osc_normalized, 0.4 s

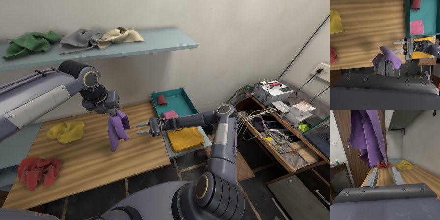R 483 19 966, 3 100 9, 100 -4 1, 40. L 444 100 1180, 24 -8 -97, -15 -99 4, 2. Base. Camera 50 -22 1570, 65 -19 -73, -28 -96 0

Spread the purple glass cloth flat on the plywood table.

[-0.034, 0.003, -0.009, -0.001, 0.010, 0.050, 0.27, 0.000, 0.000, 0.000, 0.000, 0.000, 0.000, 1.00, 0.000, 0.000, 0.000]
